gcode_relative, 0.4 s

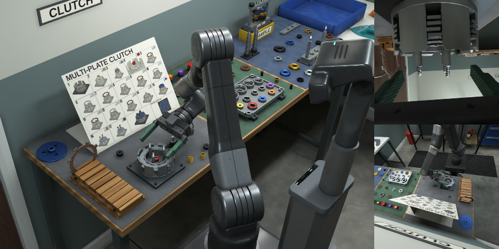R 438 -51 962, -2 94 -35, -100 -3 -3, 110. Base. Camera -395 714 1945, 53 -58 -62, -73 -69 2

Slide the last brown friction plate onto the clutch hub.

G91 G1 X29.8 Y30.6 Z43.8 A-17.7 B-19.6 C17.6 S110.0
